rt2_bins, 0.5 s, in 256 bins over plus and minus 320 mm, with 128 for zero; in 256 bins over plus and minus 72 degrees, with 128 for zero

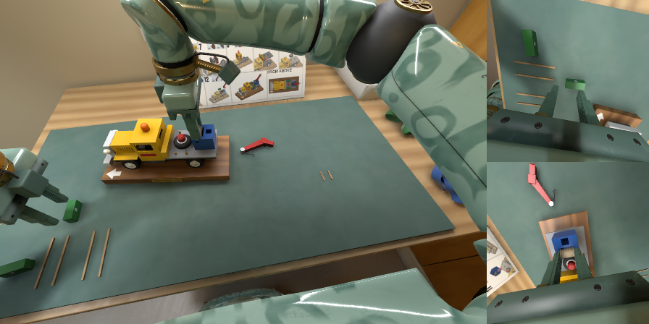R 482 36 130, -1 -1 -100, -99 11 1, 25. L 370 322 70, 0 0 -100, 100 -7 0, 35. Base. Head -10 55. Camera 165 -13 435, 57 -10 -82, -17 -98 0

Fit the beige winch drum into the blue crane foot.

0 130 128 128 128 128 128 255 128 128 128 128 128 128 173 128 128 128 128 128
